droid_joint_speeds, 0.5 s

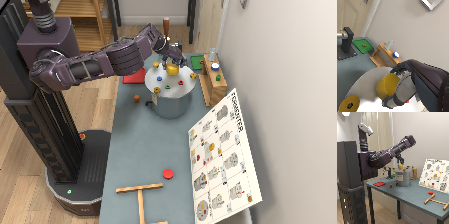R joints 116 17 -114 109 -110 61 -93, 495 47 956, 0 0 -100, 97 23 0, 59, tips 8 3 104, 21 74 105, 4 74 105, -8 36 47, -19 35 43. Torso joints 585. Base. Camera 453 -859 1722, 2 65 -76, 100 -2 1

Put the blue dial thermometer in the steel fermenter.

[-0.01, 0.04, 0.00, 0.00, 0.01, -0.07, -0.13, 0.17, 0.005, 0.005, 0.000, 0.001, -0.003, 0.000, 0.000, -0.003, 0.000, 0.000, 0.001, 0.010, 0.002, -0.005, 0.013, 0.000, 0.000, 0.000, 0.000]
